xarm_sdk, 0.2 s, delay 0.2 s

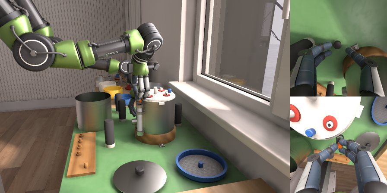R 578 -70 207, -1 0 -100, 36 -93 0, 0, tips 0 -10 145, 12 10 147, -12 6 147. L 615 141 52, 0 0 -100, 83 -56 0, 34, tips 0 26 146, 12 -26 146, -12 -25 147. Base. Camera 450 -850 452, 18 94 -29, 98 -19 -1
right.set_servo_cartesian([578.5, -70.4, 206.6, -179.9, 0.4, 20.9])
right.set_gripper_position(3)
right.move_thumb(0.0, -9.6, 145.0)
right.move_index(11.5, 9.5, 146.6)
right.move_middle(-11.5, 6.3, 146.7)
left.set_servo_cartesian([615.2, 140.9, 51.9, 179.8, 0.0, 56.0])
left.set_gripper_position(232)
left.move_thumb(0.0, 26.2, 145.9)
left.move_index(11.5, -25.8, 146.4)
left.move_middle(-11.5, -25.0, 146.8)
base.move(0.0, 0.0, 0.0)

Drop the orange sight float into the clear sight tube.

right.set_servo_cartesian([577.2, -71.2, 194.7, -182.7, 2.6, 20.8])
right.set_gripper_position(0)
right.move_thumb(0.0, -6.7, 143.9)
right.move_index(11.5, 5.6, 145.4)
right.move_middle(-11.5, 4.4, 145.3)
left.set_servo_cartesian([615.0, 140.8, 52.1, 179.8, 0.0, 56.0])
left.move_thumb(0.0, 26.3, 145.9)
left.move_index(11.5, -25.6, 147.2)
left.move_middle(-11.5, -24.3, 146.7)
base.move(0.1, 0.0, 0.0)
